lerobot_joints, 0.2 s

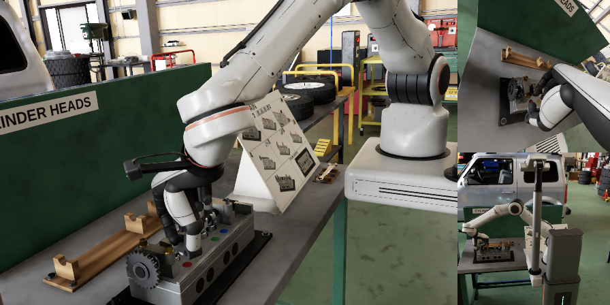R joints -73 45 78 -63 87 97, 373 564 117, 1 0 -100, 84 -54 1, 9, tips 25 45 155, 25 88 157, 9 62 105, -14 57 94, -30 56 84. Torso joints 570. Base. Camera -13 1051 476, 47 -83 -29, -88 -48 -6
{"j1.pos": -73.0, "j2.pos": 44.7, "j3.pos": 77.5, "j4.pos": -63.1, "j5.pos": 87.4, "j6.pos": 96.6, "grip.pos": 6, "thumb_x.pos": 24.5, "thumb_y.pos": 45.2, "thumb_z.pos": 154.6, "index_x.pos": 24.9, "index_y.pos": 88.2, "index_z.pos": 157.1, "middle_x.pos": 9.2, "middle_y.pos": 62.1, "middle_z.pos": 105.3, "ring_x.pos": -13.7, "ring_y.pos": 57.4, "ring_z.pos": 93.7, "little_x.pos": -30.3, "little_y.pos": 55.5, "little_z.pos": 84.5, "t1.pos": 570.3, "forward.pos": 0.0, "left.pos": 0.0, "turn_left.pos": 0.0}

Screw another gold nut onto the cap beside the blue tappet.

{"j1.pos": -72.2, "j2.pos": 42.7, "j3.pos": 78.2, "j4.pos": -63.4, "j5.pos": 88.8, "j6.pos": 95.2, "grip.pos": 8, "thumb_x.pos": 24.5, "thumb_y.pos": 43.3, "thumb_z.pos": 154.6, "index_x.pos": 24.9, "index_y.pos": 90.2, "index_z.pos": 156.1, "middle_x.pos": 9.2, "middle_y.pos": 62.2, "middle_z.pos": 105.5, "ring_x.pos": -13.7, "ring_y.pos": 57.4, "ring_z.pos": 93.7, "little_x.pos": -30.0, "little_y.pos": 54.8, "little_z.pos": 83.7, "t1.pos": 570.3, "forward.pos": 0.0, "left.pos": 0.0, "turn_left.pos": 0.0}
